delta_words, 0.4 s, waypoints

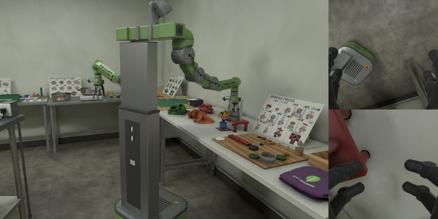R 564 449 1894, 1 100 -4, 2 4 100, 57, tips 18 -36 139, 18 37 138, -18 37 138, -18 -37 138. L -549 329 2009, 0 100 0, 8 0 100, 126, tips 18 74 147, 18 -74 147, -18 -74 147, -18 74 147. Base. Camera 530, 0 22 98, 100 -1 0

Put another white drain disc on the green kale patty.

R left 1 up 4 near 1 tipaway 2 tipleft 1 open 4t501496501i500500500m500500500r500500500 L right 1 B500500500
